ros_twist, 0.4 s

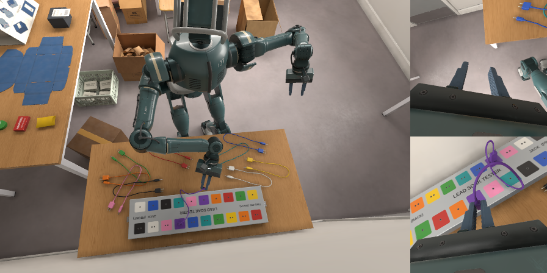R 558 -174 111, 61 -43 -66, -58 -82 0, 11. L 315 398 256, 35 13 -93, -53 -79 -31, 42. Base. Camera 697 -267 1045, -37 18 -91, 36 93 4

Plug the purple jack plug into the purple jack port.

right_twist: {linear: {x: 0.018, y: -0.004, z: -0.037}, angular: {x: -0.07, y: -0.12, z: 0.00}}
right_gripper: {position: 0.000}
left_twist: {linear: {x: 0.000, y: 0.000, z: 0.000}, angular: {x: 0.00, y: 0.00, z: 0.00}}
left_gripper: {position: 0.042}
cmd_vel: {linear: {x: 0.000, y: 0.000}, angular: {z: 0.000}}
